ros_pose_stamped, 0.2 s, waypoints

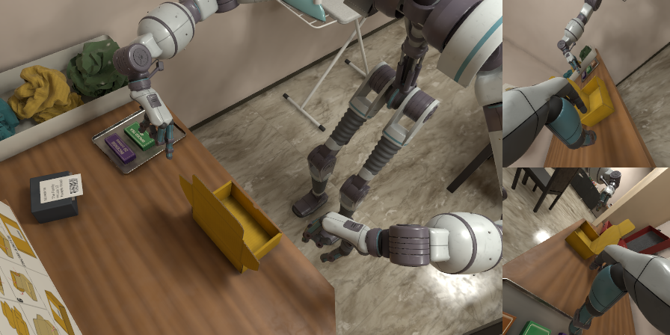R 759 -312 906, 27 8 -96, -6 100 7, 85, tips 21 -14 152, 21 130 153, 9 54 93. L 629 255 945, 35 -16 -92, -13 97 -22, 28, tips 21 -25 153, 22 -91 154, 9 -55 93. Base. Camera 1103 406 1895, -43 -38 -82, -76 64 10
right_pose: {position: {x: 0.7594, y: -0.3121, z: 0.9058}, orientation: {x: -0.023, y: 0.989, z: 0.037, w: 0.138}}
right_gripper: {position: 0.0851}
right_thumb: {thumb_x: 0.0213, thumb_y: -0.0136, thumb_z: 0.1519}
right_index: {index_x: 0.0214, index_y: 0.1298, index_z: 0.1526}
right_middle: {middle_x: 0.0085, middle_y: 0.0540, middle_z: 0.0930}
left_pose: {position: {x: 0.6289, y: 0.2550, z: 0.9448}, orientation: {x: -0.083, y: 0.977, z: -0.097, w: 0.170}}
left_gripper: {position: 0.0278}
left_thumb: {thumb_x: 0.0215, thumb_y: -0.0247, thumb_z: 0.1535}
left_index: {index_x: 0.0218, index_y: -0.0912, index_z: 0.1544}
left_middle: {middle_x: 0.0088, middle_y: -0.0546, middle_z: 0.0926}
base: {forward: 0.0000, left: 0.0000, turn_left: 0.000}

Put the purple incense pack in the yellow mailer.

right_pose: {position: {x: 0.7812, y: -0.3574, z: 0.9011}, orientation: {x: -0.027, y: 0.990, z: 0.044, w: 0.133}}
right_thumb: {thumb_x: 0.0214, thumb_y: -0.0136, thumb_z: 0.1514}
right_middle: {middle_x: 0.0090, middle_y: 0.0539, middle_z: 0.0924}
left_pose: {position: {x: 0.6289, y: 0.2548, z: 0.9444}, orientation: {x: -0.083, y: 0.977, z: -0.097, w: 0.170}}
left_thumb: {thumb_x: 0.0216, thumb_y: -0.0248, thumb_z: 0.1535}
left_index: {index_x: 0.0217, index_y: -0.0911, index_z: 0.1544}
left_middle: {middle_x: 0.0088, middle_y: -0.0546, middle_z: 0.0921}
